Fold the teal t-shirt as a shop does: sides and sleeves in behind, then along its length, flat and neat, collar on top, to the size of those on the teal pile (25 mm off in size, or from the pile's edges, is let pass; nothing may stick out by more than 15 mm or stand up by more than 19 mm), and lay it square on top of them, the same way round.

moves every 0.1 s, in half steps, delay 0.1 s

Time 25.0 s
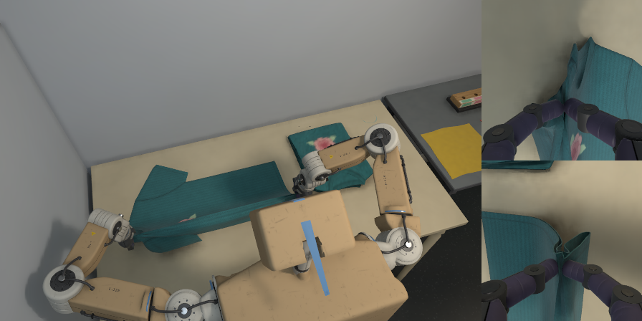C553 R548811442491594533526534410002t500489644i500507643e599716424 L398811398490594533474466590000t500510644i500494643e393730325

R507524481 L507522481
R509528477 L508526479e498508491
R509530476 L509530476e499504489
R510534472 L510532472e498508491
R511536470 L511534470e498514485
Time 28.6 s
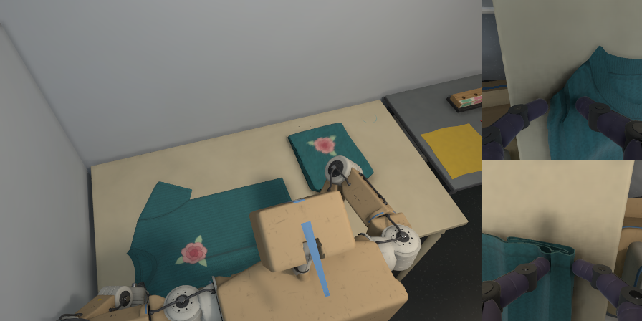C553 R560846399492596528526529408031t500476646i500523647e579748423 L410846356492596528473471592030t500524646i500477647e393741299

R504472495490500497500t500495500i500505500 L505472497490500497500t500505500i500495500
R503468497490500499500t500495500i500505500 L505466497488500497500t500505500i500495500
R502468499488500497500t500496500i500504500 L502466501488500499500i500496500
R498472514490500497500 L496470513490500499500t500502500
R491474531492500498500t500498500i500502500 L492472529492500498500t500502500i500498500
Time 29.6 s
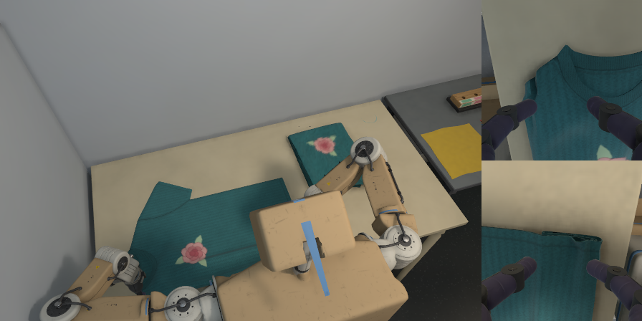C553 R557831411496599512527513405048t500467646i500532647e597730427 L407831367497599512472488595048t500533646i500468647e392738315

R491476537494500498500 L491474537494500498500
R496486520 L496484522
hold
R502496499500500500500 L502496499
hold
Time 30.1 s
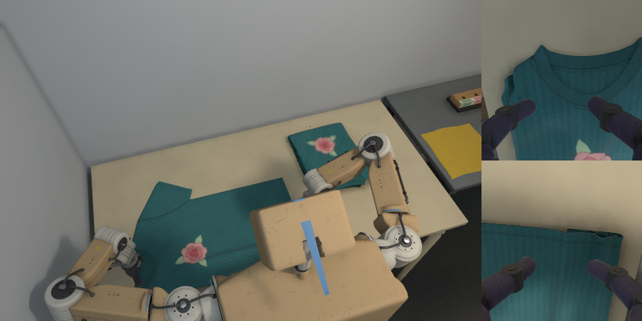C553 R555828418497600508528509404049t500467646i500532647e599728426 L405827374498600509472491596050t500533646i500467647e392736321

hold
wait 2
R502500499
L502498499
hold
hold
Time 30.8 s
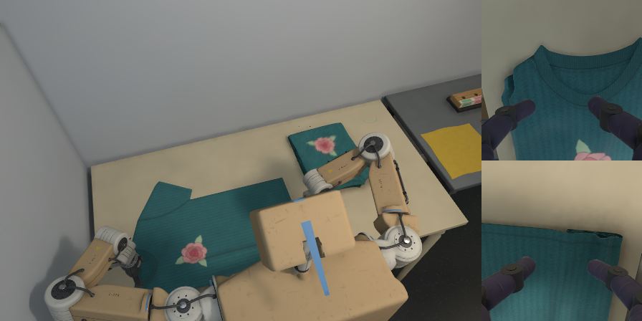C553 R555828418498600508528509404049t500467646i500532647e599728426 L405828374498600509472491596050t500533646i500467647e392737321

R502498499
hold
B503500500
B510500500
B518500500
B520500500
B515500500
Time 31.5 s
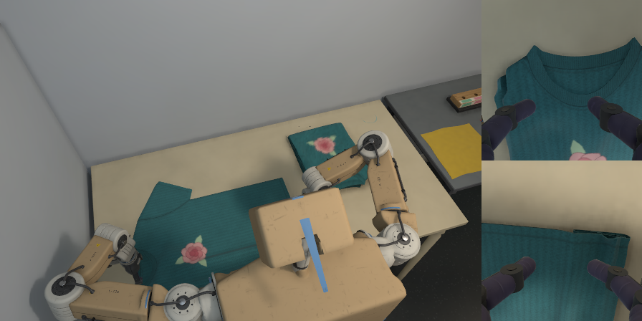C553 R554828423498600508528509404049t500467646i500532647e597728432 L403828379498600509472491596050t500533646i500467647e390737328

hold
L503494490
hold
hold
hold
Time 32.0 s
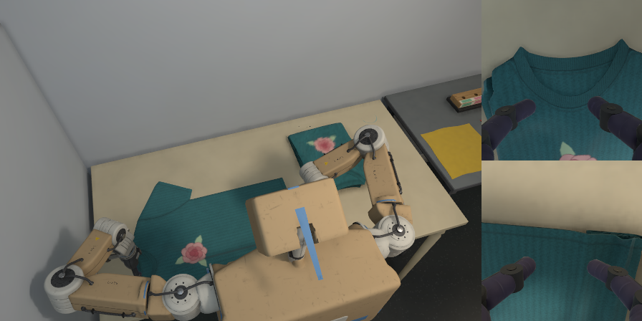C553 R553827425497600509528509404049t500467646i500532647e597728434 L402827381497600509472491596050t500533646i500467647e390737329

R500498508 L500498508
R498498514 L498496514499500502500i500501500
R494498521498500499500 L498496522496500505500
R492500529t500501500i500498500 L496498530496500505500t500499500i500502500
R492502535498500499500t500505499i500493499 L493500538496500505500i500501500
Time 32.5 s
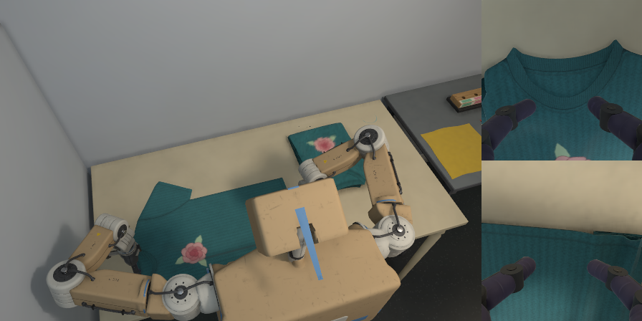C553 R552828429498600507528507404049t500467646i500532647e596728434 L401828385496600507472492596049t500533646i500468647e391736335

R490502541498500499500t500501500i500499500 L492502543496500507500i500501500
R487504544498500499500t500504500i500494499 L491504545495498509500t500495499i500507499
R487508546496500499500t500500501i500499500 L491506547493498509500t500499500i500501500
R486512548i500501500 L490510551493500509500t500495499i500506499
R486512548498500501500t500501500i500501500 L491512554495500511500t500500501i500501500
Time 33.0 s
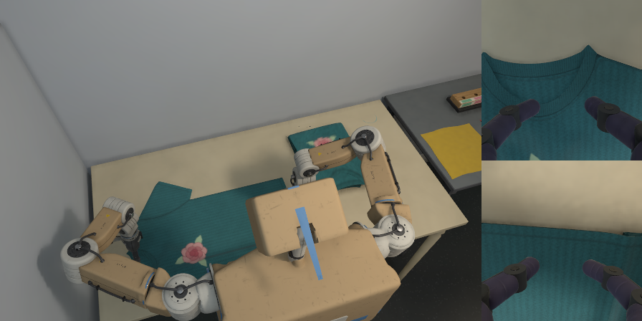C553 R548830441499600504528504404040t500470646i500527646e593730434 L398830398490599501472496596042t500530646i500471646e396737352

R486514548496500501500t500501500 L491514554493500510500t500499500i500499500
R489518547496500499500t500502499i500499500 L490516549493500510500i500501500
R489520545498500499500t500505499i500494499 L489518547495500511500t500499500i500499500
R488520542500500500500t500501500i500499500 L489520545495500509500
R491524539500500500500 L490524543497500510500
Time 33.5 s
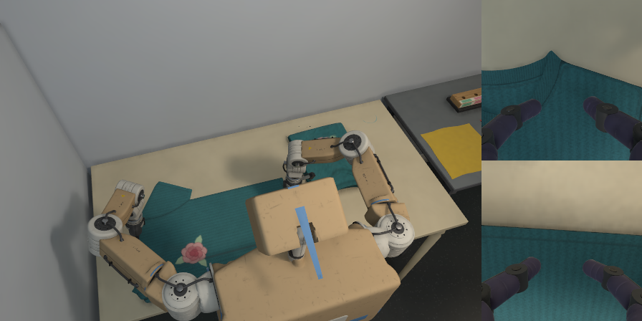C553 R544835455500600500528500404036t500473645i500526646e584736433 L394835412481598494472500596039t500529646i500473646e408741370

R492530535 L493528540500500508500
R494532527t500499500i500502501 L495530532500500508500
R496532520 L495530524
R499530512 L499528512501500504500
R498526506 L501524504
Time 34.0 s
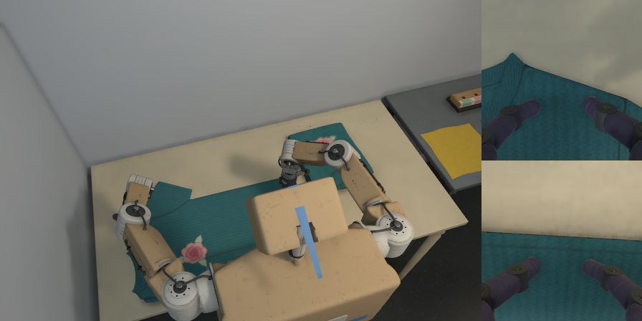C553 R541844463500600499528499404039t500472646i500528647e575745431 L392844422477597492472501596040t500528646i500472646e422751381

R499520502 L502520501
R502514499e488528490 L502514499
R503506497 L504506495
hold
hold
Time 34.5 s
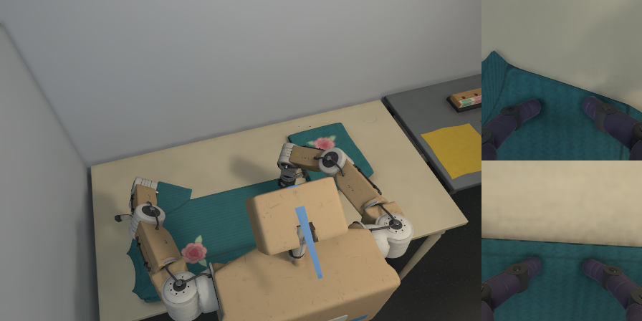C553 R541849464500600499528500404039t500472646i500528647e573749429 L391849423476597493472500596040t500528646i500472646e427755383

L504496495
Li500501501
R505500497
R505502497 L506498493499502502500t500501500
R504504495 L507500491i500501500
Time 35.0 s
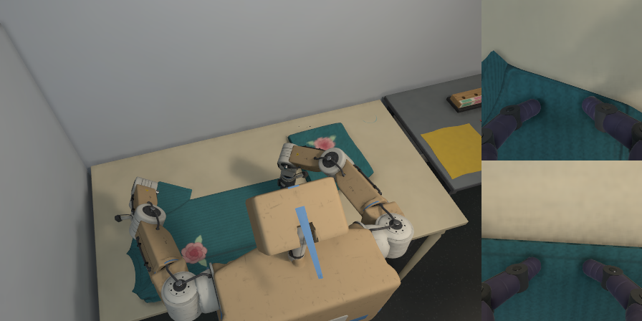C553 R541849464500600500528500404039t500472646i500528647e573749429 L391849423475597493472500596039t500528646i500472647e427755383

L507502491
R505506495
Rt500500501 L504502493
Rt500504500i500493499 Lt500496499i500506499
Rt500514496i500480494 Lt500488497i500517495
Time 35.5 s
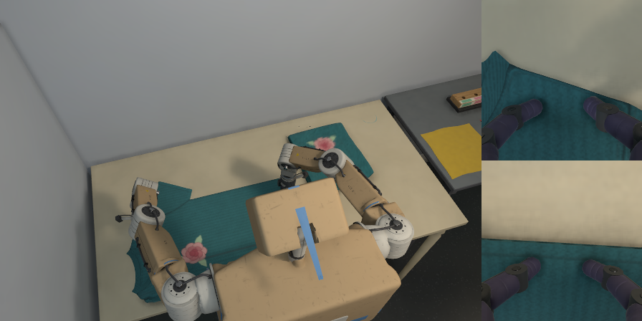C553 R541849464500600500528500404039t500472646i500527646e573749429 L392849422475596493473500596038t500529646i500474646e426755383

Rt500523492i500467487 Lt500480494i500528490
Rt500520493 Lt500481494i500526490
Rt500509498i500489497 L504498493t500490498i500512497
Rt500502501i500498502 Lt500498501i500501502
Rt500500502i500501503 Lt500500502i500498503
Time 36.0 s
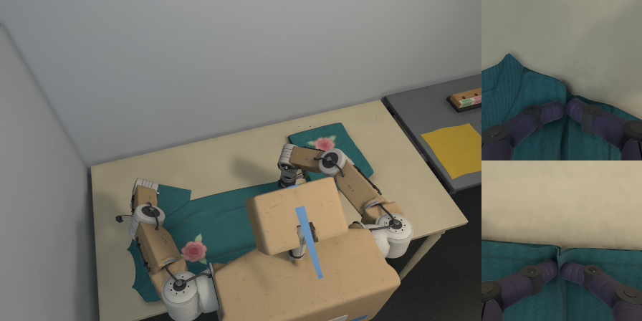C553 R541850464500600500528500404001t500488642i500506641e574750429 L392850422475597493473500596001t500512642i500495641e426755383

Rt500499502i500503503 Lt500501502i500497503
Rt500498502i500504502 Li500496502
Rt500494502i500508503 Lt500505502i500492503
Rt500490503i500512503 Lt500509502i500487503
Rt500489503i500512503 Lt500510502i500487503
Rt500489503i500512503 Lt500510503i500487503
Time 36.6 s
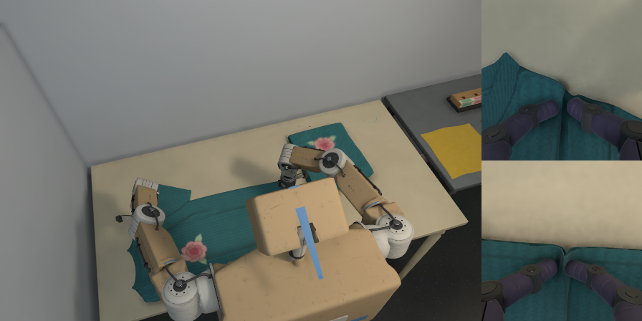C553 R541849464500600500528500404012t500485644i500514644e574750429 L392849422475596493473500596013t500516644i500486645e426755383

Rt500490503i500511503 Lt500509502i500489502
Rt500491502i500510502 Li500491502
Rt500492502i500509502 Lt500507502i500492502
Rt500501500i500497500 Lt500498500i500504500
Rt500512497i500483495 Lt500486496i500521493
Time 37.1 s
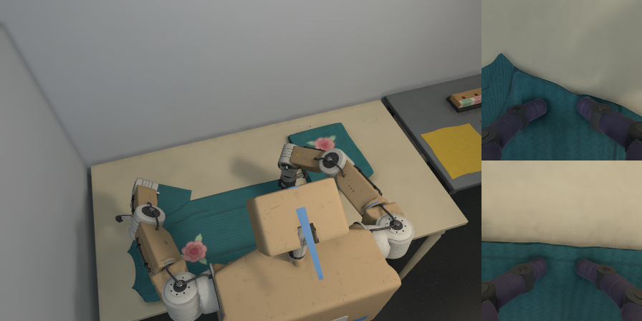C553 R541849464500600500528500404028t500477645i500522646e573750429 L392849422475596493472500596029t500523646i500477646e427755383

Rt500522491i500469486 Lt500475489i500535483
Rt500525488i500465481 Lt500474488i500535481
Rt500514494i500480490 Lt500486494i500518491
Rt500507498i500489496 Lt500492498i500510497
Rt500504500i500495499 Lt500496500i500505500
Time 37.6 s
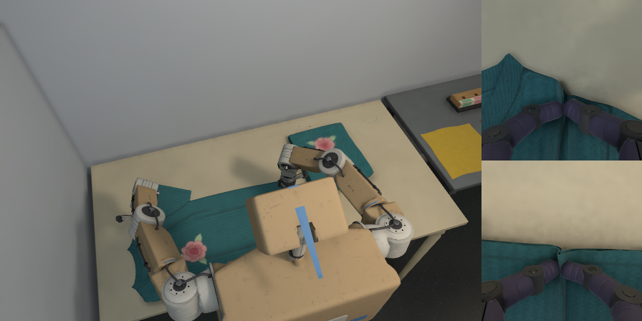C553 R541850464500600500528500404000t500489642i500506642e574750429 L392850422475597493473500596000t500510643i500494642e426755383

Rt500502500i500497500 Lt500498501i500502501
Rt500501501i500499501 Lt500499501i500500501
Rt500502500i500497500 Lt500498500i500502500
Rt500508498i500489496 Lt500496499i500505499
Rt500513495i500482491 Lt500495499i500507498
Rt500521489i500471482 Lt500488495i500517492
Rt500523488i500469480 Lt500480489i500527483
Rt500524487i500468479 Lt500476486i500532479
hold
Rt500524486 Lt500476486i500532479
Ri500467478
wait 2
R505494489 L501492488
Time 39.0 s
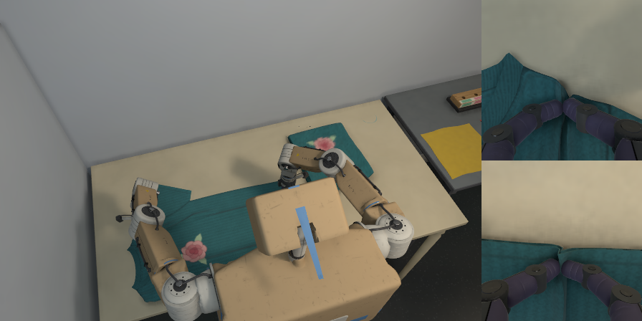C553 R541849464500600500528500404000t500491644i500507643e574750429 L392849423475597493473500596000t500509644i500494643e426755383

R508484486 L502482484
R508472486 L504470480i500532478
R509466482 L507464477
R511462476 L507460475
R512460474 L510458474498500499500
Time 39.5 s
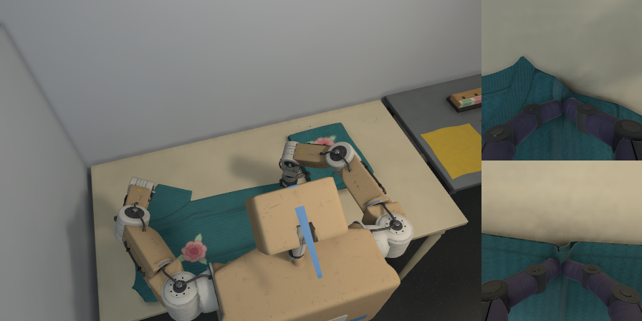C553 R543843460500600500528500404000t500491644i500507643e581744432 L392843418474596493473500596000t500509644i500494643e416748377

R510458472498500499500 L510456472
R513460470 L511458470
R511460468496500499500 L510458465496498499500
R512462466 L512460466e487466488
R512464466 L512462466496500499500e487464486
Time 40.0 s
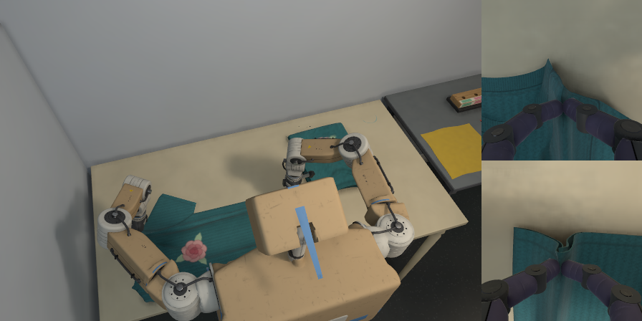C553 R545833452500600499528499404000t500491644i500507643e588736434 L395832411475596491472501596000t500509644i500494643e408739370

R511466468498500499500 L512464466e488466484
R511468468496500499500 L511468468e489468487
R510474472 L510474472e495476490
R509478476 L509478476496500499500e494482492
R507484481498500499500 L508482479e497486495
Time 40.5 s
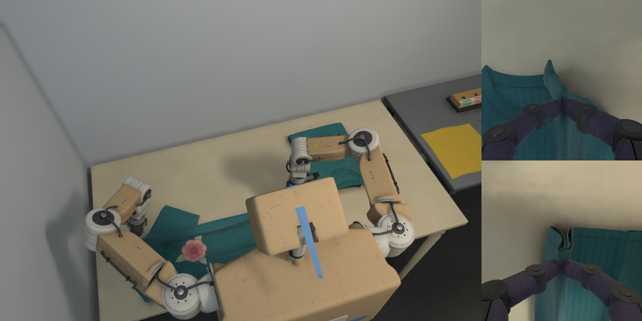C553 R547825445501600498528498404000t500491644i500507643e593731434 L397825403475596490473503596000t500509644i500494643e404731365

R508492488
R504494495 L504492495
hold
hold
hold
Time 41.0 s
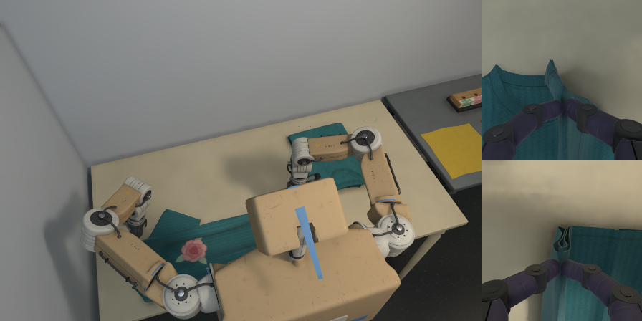C553 R548824443501600497528497404000t500491644i500507643e594730434 L397824402475596489473504596000t500509644i500494643e403730365

hold
hold
R503496497
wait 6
R503490490 L503490490
R506482485498500499500 L504482485e499482496
R507478481 L508476479498500499500e502476499
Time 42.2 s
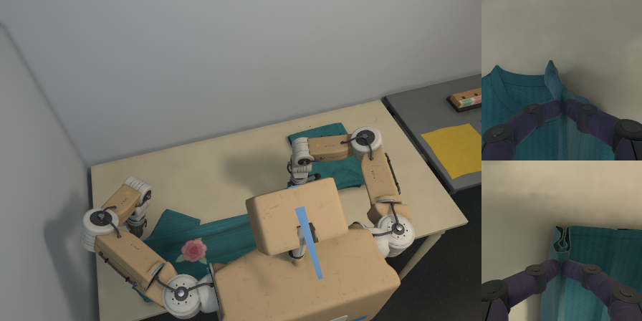C553 R548823442501600497528496404000t500491644i500507643e595729434 L397823400475596489473504596000t500509644i500494643e403728363

R509474477498500499500e503476497 L510472478e498478493
R510470474498500499500e504466495 L510468474498500499500e498474491
R511468470496500499500e505470495 L511466470496500499500e499470489
R512466466 L512464466e499470487
R512462464496500499500 L512462464496498499500e497470482
